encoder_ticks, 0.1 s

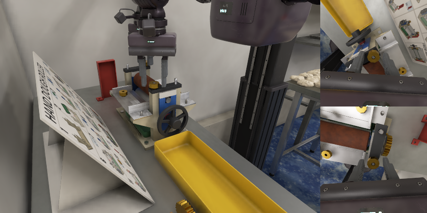R joints 122 35 -117 121 -70 18 155, 405 -124 199, 0 0 -100, 31 -95 0, 42. L joints 128 17 -129 104 -56 29 -133, 472 76 199, 0 0 -100, 81 -59 0, 42. Torso joints 786. Base. Camera 696 526 391, -42 -78 -47, -88 48 -1
3441,2444,716,3421,1252,2257,3812,42,3501,2236,580,3226,1411,2378,538,42,786,0,0,2048

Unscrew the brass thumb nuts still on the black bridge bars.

3436,2444,714,3422,1255,2253,3818,8,3494,2238,585,3225,1405,2372,535,8,785,0,0,2048
